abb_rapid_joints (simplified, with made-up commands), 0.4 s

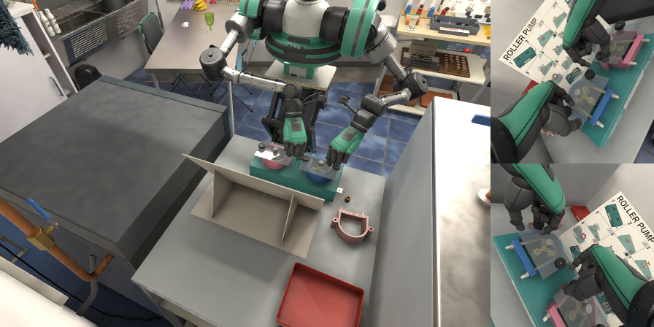R joints 71 13 -88 100 38 -72 61, 420 133 128, 0 -1 -100, 87 50 -1, 18, tips 15 22 125, 15 68 125, 6 43 74, -10 40 66, -21 40 59. L joints -9 50 5 127 54 -70 -3, 396 265 125, 1 1 -100, -88 48 -1, 16, tips 15 -25 125, 15 -70 126, 7 -43 74, -10 -41 65, -21 -39 59. Torso joints 365. Base. Camera 1126 275 834, -61 -30 -73, -42 91 -2
T_ROB_R: MoveAbsJ [71.1,12.7,-88.0,100.0,38.1,-72.1,61.5], v10, fine, tool0;
T_ROB_R: g_MoveTo 18.2;
T_ROB_R: Set_thumb [14.8,22.5,124.6];
T_ROB_R: Set_index [15.2,68.0,125.2];
T_ROB_R: Set_middle [6.5,43.4,73.5];
T_ROB_R: Set_ring [-9.6,40.3,65.5];
T_ROB_R: Set_little [-21.2,39.7,59.1];
T_ROB_L: MoveAbsJ [-8.8,49.7,4.8,127.5,54.0,-69.9,-2.5], v10, fine, tool0;
T_ROB_L: g_MoveTo 16.1;
T_ROB_L: Set_thumb [15.1,-25.2,124.5];
T_ROB_L: Set_index [15.1,-69.7,125.7];
T_ROB_L: Set_middle [6.7,-42.8,73.7];
T_ROB_L: Set_ring [-10.2,-40.7,65.4];
T_ROB_L: Set_little [-21.4,-39.0,59.4];
Set_torso [365.0];
Set_base [0.0,0.0,0.0];

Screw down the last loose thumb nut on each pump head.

T_ROB_R: MoveAbsJ [71.2,20.2,-88.8,107.9,37.8,-71.8,62.6], v100, fine, tool0;
T_ROB_R: g_MoveTo 14.7;
T_ROB_R: Set_thumb [15.5,25.7,124.1];
T_ROB_R: Set_index [15.1,67.3,125.3];
T_ROB_R: Set_middle [6.4,43.5,74.3];
T_ROB_R: Set_ring [-9.6,40.0,65.3];
T_ROB_R: Set_little [-20.8,39.0,59.5];
T_ROB_L: MoveAbsJ [1.8,49.8,-1.6,118.8,55.7,-70.2,-5.0], v150, fine, tool0;
T_ROB_L: g_MoveTo 15.2;
T_ROB_L: Set_thumb [15.5,-24.7,124.5];
T_ROB_L: Set_index [15.1,-67.7,125.7];
T_ROB_L: Set_middle [6.6,-42.9,73.9];
T_ROB_L: Set_ring [-10.2,-40.7,65.5];
T_ROB_L: Set_little [-21.2,-39.0,59.6];
Set_base [0.0,0.2,0.1];
